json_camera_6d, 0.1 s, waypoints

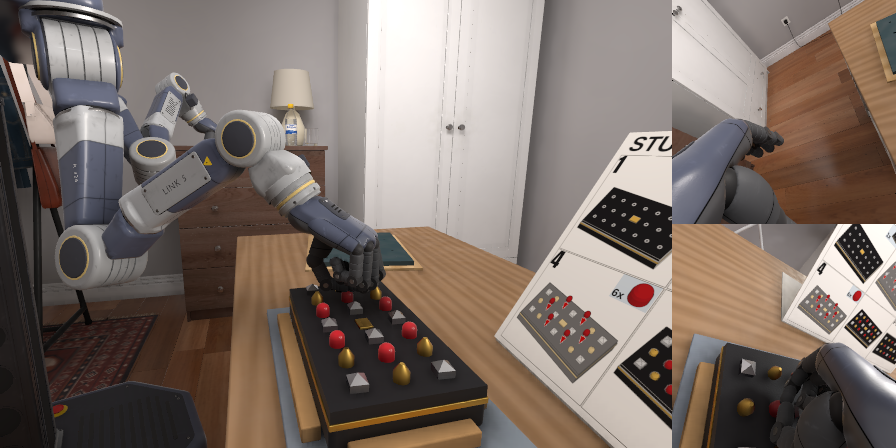R 18 97 482, 3 98 19, 98 1 -21, 0, tips 17 39 102, 20 51 104, 6 43 73, -9 40 65, -22 39 59. L -339 -175 1094, 1 98 20, -85 11 -51, 96, tips 15 12 123, 21 -106 124, 4 -106 125, -13 -107 122, -28 -104 102. Base. Camera 248, 0 -98 -21
{"right": {"position": [0.018, 0.097, 0.482], "rotation": [0.211, -0.195, 0.958, 0.977, 0.010, -0.213], "gripper": 0.000, "thumb": [0.017, 0.039, 0.102], "index": [0.020, 0.051, 0.104], "middle": [0.006, 0.043, 0.073], "ring": [-0.009, 0.040, 0.065], "little": [-0.022, 0.039, 0.059]}, "left": {"position": [-0.339, -0.175, 1.094], "rotation": [0.522, 0.161, -0.838, -0.853, 0.110, -0.510], "gripper": 0.096, "thumb": [0.015, 0.012, 0.123], "index": [0.021, -0.106, 0.124], "middle": [0.004, -0.106, 0.125], "ring": [-0.013, -0.107, 0.122], "little": [-0.028, -0.104, 0.102]}, "base": [0.000, 0.000, 0.000]}

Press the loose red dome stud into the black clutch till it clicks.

{"right": {"position": [0.018, 0.097, 0.482], "rotation": [0.212, -0.197, 0.957, 0.977, 0.041, -0.208], "gripper": 0.026, "thumb": [0.015, 0.014, 0.108], "index": [0.016, 0.078, 0.110], "middle": [0.006, 0.044, 0.074], "ring": [-0.009, 0.040, 0.066], "little": [-0.022, 0.039, 0.060]}, "left": {"position": [-0.335, -0.175, 1.092], "rotation": [0.521, 0.162, -0.838, -0.853, 0.109, -0.510], "gripper": 0.096, "thumb": [0.015, 0.012, 0.123], "index": [0.021, -0.106, 0.124], "middle": [0.004, -0.106, 0.125], "ring": [-0.013, -0.107, 0.122], "little": [-0.028, -0.104, 0.102]}, "base": [0.000, 0.000, 0.000]}
